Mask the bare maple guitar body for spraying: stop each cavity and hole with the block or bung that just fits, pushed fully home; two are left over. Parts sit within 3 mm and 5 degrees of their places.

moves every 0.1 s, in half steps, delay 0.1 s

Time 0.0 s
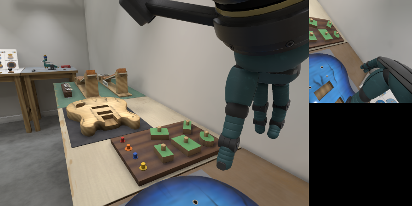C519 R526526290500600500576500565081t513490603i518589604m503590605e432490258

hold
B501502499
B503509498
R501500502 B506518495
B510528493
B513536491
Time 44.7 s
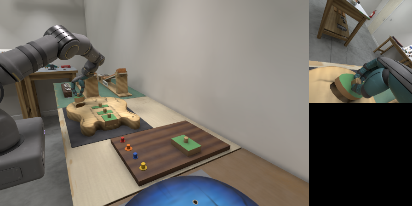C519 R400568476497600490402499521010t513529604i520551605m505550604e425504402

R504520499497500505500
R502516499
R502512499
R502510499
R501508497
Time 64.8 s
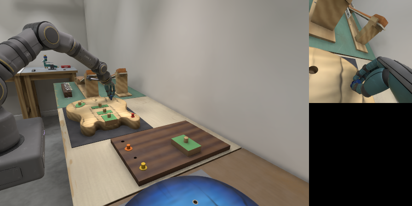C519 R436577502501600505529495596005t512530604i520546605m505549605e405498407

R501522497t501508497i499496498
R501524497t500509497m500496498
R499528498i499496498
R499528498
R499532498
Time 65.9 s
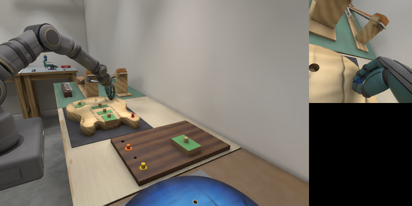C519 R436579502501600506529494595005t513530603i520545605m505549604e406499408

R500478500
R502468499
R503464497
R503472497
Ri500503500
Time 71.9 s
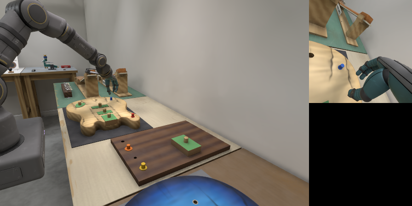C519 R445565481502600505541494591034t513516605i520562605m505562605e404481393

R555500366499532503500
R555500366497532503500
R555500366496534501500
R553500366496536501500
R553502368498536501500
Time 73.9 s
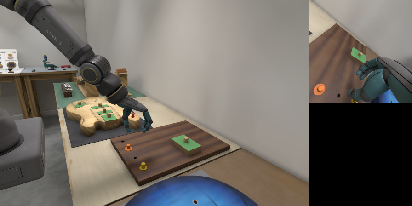C519 R489566372500600500599500516035t513516605i520563605m505562605e405467358

R531542423500516500500e551514469
R520548443498512501500e550516447
R513544467e541518429
R506538486e533518425
R505526496
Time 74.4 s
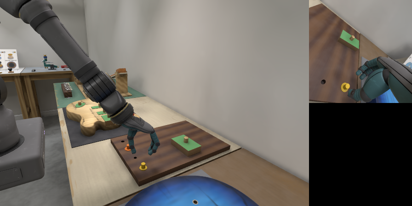C519 R493576359499600499600501507035t513516605i520563605m505562605e417471347

R504516501501500497500
hold
hold
R502500499
hold
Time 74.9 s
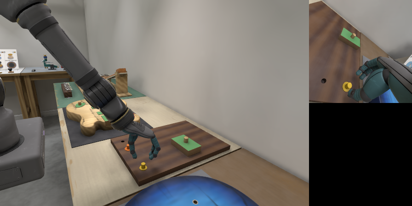C519 R494578359500600500600500507035t513516605i520563605m505562605e419472342

Rt500502500m500499500
R500508500t500506500i500496501m500495500
R500518500t500506500
R500528500t500506500i500495500m500494500
R502534499t500505500i500493500m500494500
R500532500t500505500i500493500m500494500
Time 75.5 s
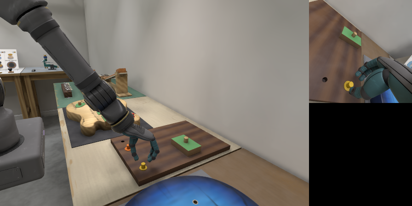C519 R494581359500600500600500507024t513522605i520559606m505557606e420473340

R501528502t500505500i500493500m500494500
R500518500t500505500i500493500m500494500
R503510501t500502499i500497499m500499499
R502504499t500506498i499496498m500497498
Rt500510497i499495498m500495498
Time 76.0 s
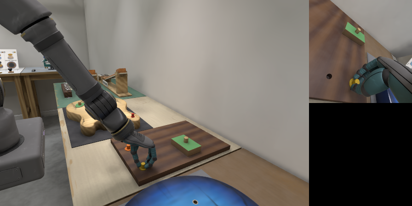C519 R494586359500600500600500507009t513528605i520549605m505549605e425477335

Ri499495499
R500500500i499495499
Rt501506498i499496499m500497499
hold
hold
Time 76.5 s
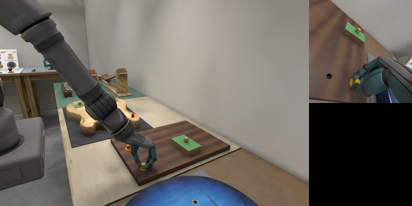C519 R494586359500600500600500507006t513530604i520548605m505548605e425477335

Rt501507498
R501502502
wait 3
R500480500t501509498i499495499m499496498
R500462500t501510497i499495498m499495498
R499454503t501508497m500496498
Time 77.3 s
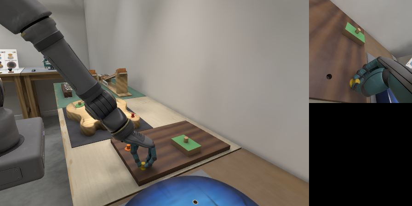C519 R494584359500600500600500507006t513530604i520548606m505548605e423475337

R498462507t501506498i499496498
R499472509
R499476509i500497499m500497499
R499476509500498500500
R498476507
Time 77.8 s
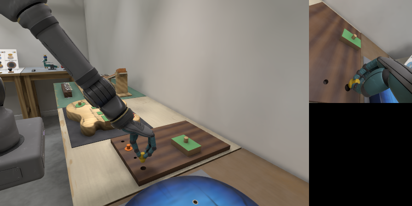C519 R493578360500600500600500507006t513530604i520548605m505548605e418472343

R499476509
R499480509501498502500e482490543
R499478509e480490557
R496470520500496500500e471490563
R488462543499494498500e460488559
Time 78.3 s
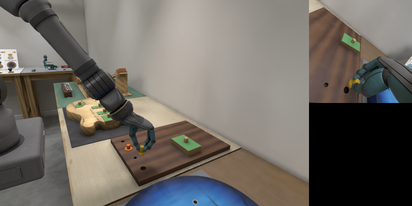C519 R493572362500600500600500509006t513530604i521548605m505548605e413469354

R482458564500490500500e453490546
R474464585500486500500e454492535
R467476602500482500500e459494531
R459486617500478500500
R455494625500476500500
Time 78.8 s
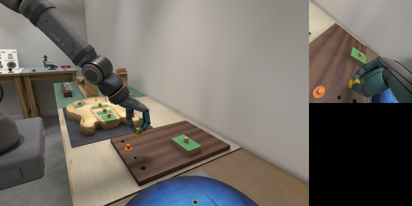C519 R488566378500600500598500518006t513530604i521548605m505548605e405467361

R454498627500474500500
R451498626500472500500m499496498
R449498625500470500500
R444498624500470500500t501508497m500495497
R442500623501470502500t501510497i499496499
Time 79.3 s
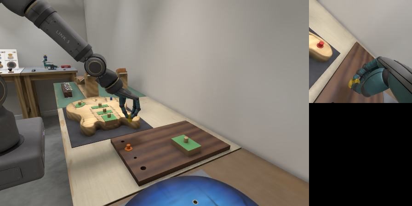C519 R477565405500600500593500537006t513530604i521548605m505547605e399468369

R442500623501468502500
R441500619503468501500
R439498620502468499500i498495498
R436498616502468499500
R434498617500468500500
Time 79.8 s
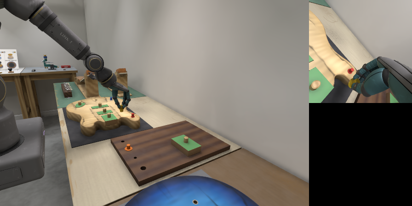C519 R463565433500600500580500560005t513530604i520548605m506547604e395470378

R431500614500468500500t501508498
R431500614501468502500t501509497
R428500612503468501500t501506498i500497499m499496498
R427498610503470501500t501507498
R425498609502470499500t501508498i499496499
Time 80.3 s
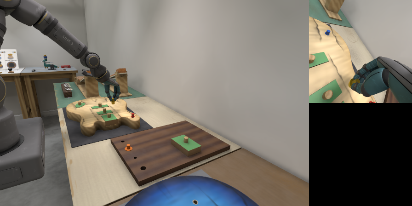C519 R448565458500600500564500577006t513530604i520548605m505547604e393474386

R422498608500472500500t501509497i499495499m500495498
R422498606500472500500t500506498i499496499m500497499
R419500605501474502500e477536547
R417500603503474501500
R417502603503476501500
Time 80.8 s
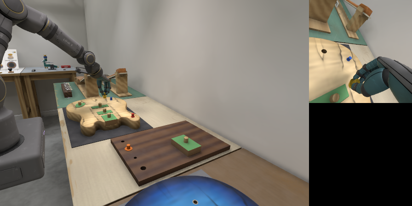C519 R431565481500600499548501588006t513530604i520548606m505547604e389481396

R416508599502478499500
R418518594502480499500
R433532575502484499500t501508498m500496498
R456546547t501509497i499495498m500495497
R480542523
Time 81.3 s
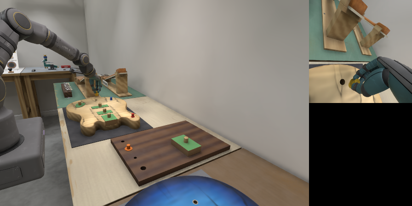C519 R415569499500600500536500593006t513530604i520548606m505547604e385490404

R494526508t500506498i499497499m500497498
Rm500497499
hold
hold
hold
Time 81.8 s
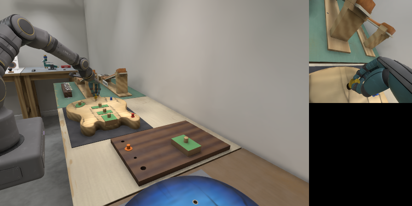C519 R414574501500600501535499594006t513530604i520548606m505547604e385494407

hold
R503498497
R503496497
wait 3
R503506497503500503500
R503512497506500505500
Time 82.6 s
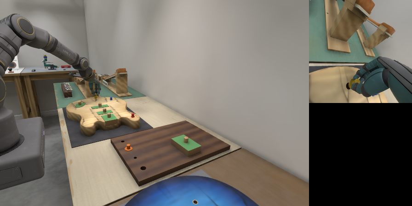C519 R414574500500600501535499594006t513530604i520548606m505547604e385494407

R503516497
R503516497
R501514497
R502516499
R501518497
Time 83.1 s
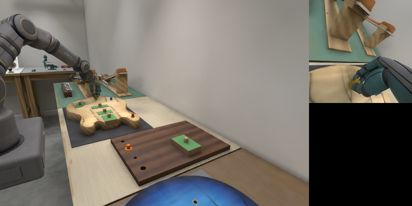C519 R414576500498600503535498594006t513530604i520548605m505547604e387494407

R501522497t500507498i499496499m500496498
R501526497500500500500t500508498m500495498
R501530497t500509497i499495498
R501532496
R501536497t501510497i499495498m500497499
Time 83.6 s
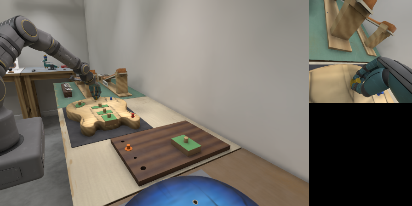C519 R414578500499600505535496594005t513530604i520548605m505547604e387495408

R501536496
hold
R501528496
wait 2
R501516496
R501504496
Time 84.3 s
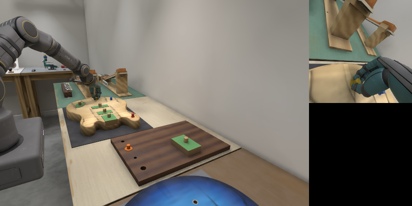C519 R414580500499600505535495593005t513530604i520547605m505547604e388496408

R501498497
R501494497
hold
Rt500508498
Rt500506498i499496499m500497499
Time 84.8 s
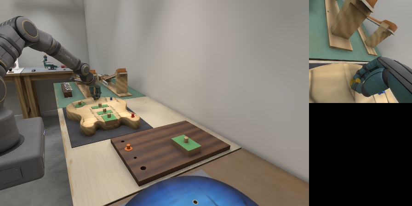C519 R414579500499600503535497594005t513530604i520548605m505547604e387495408

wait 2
Rt500503499i499498499m500498499
R501498497t500501500i500500499m500500499
Rt500499500i500501500m500501500
R501492497t500499500i500502500m500502500
R501476497t500498500i500502500m500502500
R501454497t500497500i500503500m500503500
R501426497t500492500i500508500m500509500
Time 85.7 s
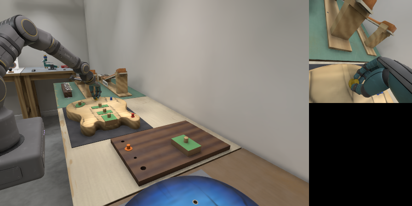C519 R414577500499600503535497594011t513528604i520551605m505550605e387494407

R500404494t500487500i500513500m500514500
R498388486t500483500i500516500m500517501
R497384471t500483500i500516500m500516501
R494404445m500511500
R490432421
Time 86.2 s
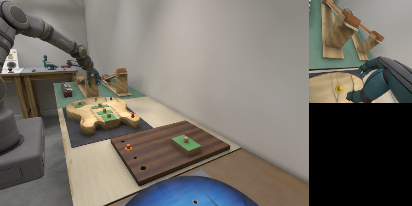C519 R414556497499600504535497594050t513509605i520571606m505571606e385486400

R489464416
R490484428
R494496454
hold
hold
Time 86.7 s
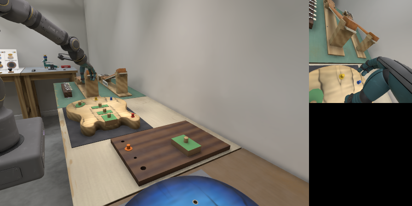C519 R411549483499600504535497594057t513505605i520574605m505574605e384474386

R501500497
hold
hold
hold
hold
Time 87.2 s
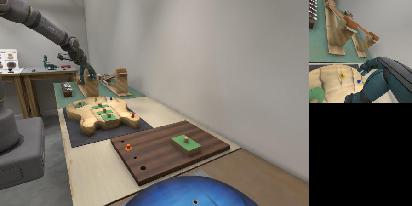C519 R411550483499600503535497594057t513505605i520574605m505574605e384474386

hold
hold
hold
hold
hold
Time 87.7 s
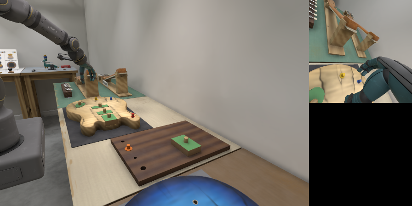C519 R411550483499600503535497594057t513505605i520574605m505574605e384474386

done
